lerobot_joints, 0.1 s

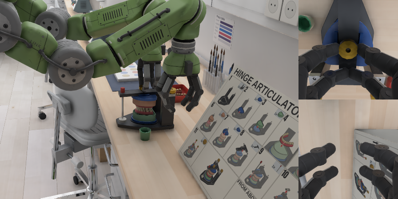R joints -6 -11 54 75 105 165 110, 474 -155 1014, 0 0 -100, 100 2 0, 32, tips 19 -24 146, 18 24 147, -18 23 146, -18 -23 147. L joints -20 -17 64 63 124 142 53, 455 59 986, 0 0 -100, 2 100 0, 18, tips 19 17 146, 18 -18 146, -18 -5 142, -18 7 142. Torso joints 832. Base. Camera 150 -924 1396, 27 87 -41, 96 -28 4
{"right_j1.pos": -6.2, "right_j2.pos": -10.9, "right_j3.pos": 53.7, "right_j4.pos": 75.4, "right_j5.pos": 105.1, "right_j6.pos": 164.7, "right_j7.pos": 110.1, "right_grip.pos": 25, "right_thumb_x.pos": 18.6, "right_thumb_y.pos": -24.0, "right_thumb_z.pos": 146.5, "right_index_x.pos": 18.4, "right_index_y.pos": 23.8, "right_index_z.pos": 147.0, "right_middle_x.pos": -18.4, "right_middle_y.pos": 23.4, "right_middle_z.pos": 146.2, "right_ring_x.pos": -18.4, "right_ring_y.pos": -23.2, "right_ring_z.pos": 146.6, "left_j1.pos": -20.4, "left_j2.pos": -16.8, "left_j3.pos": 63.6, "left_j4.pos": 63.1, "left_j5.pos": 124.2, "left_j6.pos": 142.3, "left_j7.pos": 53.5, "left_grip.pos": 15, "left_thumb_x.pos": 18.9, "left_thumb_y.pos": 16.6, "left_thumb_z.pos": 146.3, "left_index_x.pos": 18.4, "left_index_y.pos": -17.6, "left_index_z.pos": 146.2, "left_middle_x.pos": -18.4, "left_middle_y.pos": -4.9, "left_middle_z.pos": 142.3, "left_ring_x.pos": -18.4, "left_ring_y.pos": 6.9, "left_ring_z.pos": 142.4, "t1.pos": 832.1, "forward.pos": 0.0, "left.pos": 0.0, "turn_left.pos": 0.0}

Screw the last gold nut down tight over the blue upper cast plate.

{"right_j1.pos": -6.2, "right_j2.pos": -10.9, "right_j3.pos": 53.7, "right_j4.pos": 75.4, "right_j5.pos": 105.1, "right_j6.pos": 164.7, "right_j7.pos": 110.1, "right_grip.pos": 26, "right_thumb_x.pos": 17.8, "right_thumb_y.pos": -23.9, "right_thumb_z.pos": 146.2, "right_index_x.pos": 18.4, "right_index_y.pos": 24.6, "right_index_z.pos": 147.0, "right_middle_x.pos": -18.4, "right_middle_y.pos": 23.6, "right_middle_z.pos": 146.2, "right_ring_x.pos": -18.4, "right_ring_y.pos": -23.0, "right_ring_z.pos": 145.9, "left_j1.pos": -21.6, "left_j2.pos": -18.8, "left_j3.pos": 67.8, "left_j4.pos": 59.6, "left_j5.pos": 127.0, "left_j6.pos": 138.6, "left_j7.pos": 27.5, "left_grip.pos": 3, "left_thumb_x.pos": 18.7, "left_thumb_y.pos": 2.0, "left_thumb_z.pos": 140.4, "left_index_x.pos": 18.4, "left_index_y.pos": 3.6, "left_index_z.pos": 137.4, "left_middle_x.pos": -18.4, "left_middle_y.pos": 2.6, "left_middle_z.pos": 139.0, "left_ring_x.pos": -18.4, "left_ring_y.pos": -1.4, "left_ring_z.pos": 138.4, "t1.pos": 832.1, "forward.pos": 0.1, "left.pos": 0.0, "turn_left.pos": 0.0}
